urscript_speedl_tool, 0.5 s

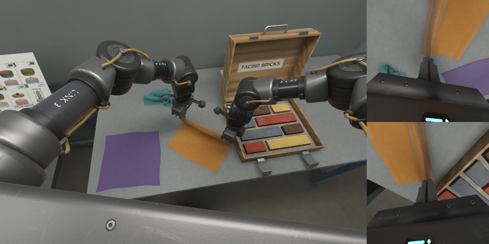R 196 683 350, 0 100 1, 52 0 86, 3. L -3 684 468, 0 100 0, -52 0 -86, 2. Base. Head 7 57. Camera 778, 0 84 54, 100 0 0

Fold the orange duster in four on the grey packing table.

speedl(in_tool([0.000, -0.074, 0.024, 0.00, 0.00, 0.00]), a=5) # right
rq_move(245) # right
speedl(in_tool([0.001, 0.074, 0.025, 0.00, 0.00, 0.00]), a=5) # left
rq_move(255) # left
set_base([0.000, 0.000, 0.000])
set_head([0.00, 0.00])
